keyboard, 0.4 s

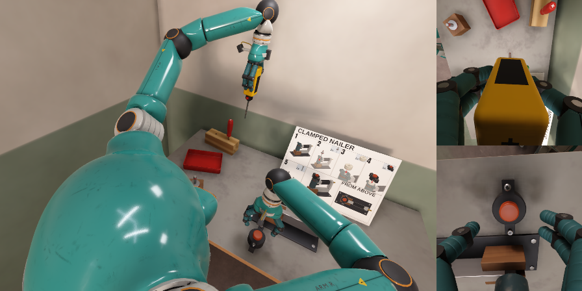R 207 660 408, 0 100 0, -88 0 48, 76, tips 0 -47 145, 12 46 147, -12 46 147. L 154 290 769, -1 100 0, 56 0 83, 36, tips 0 28 145, 12 -25 147, -12 -25 147. Base. Camera 754, 5 61 79, 100 -8 0

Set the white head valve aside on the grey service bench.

R> d10 r85 w16 x1 L> x15
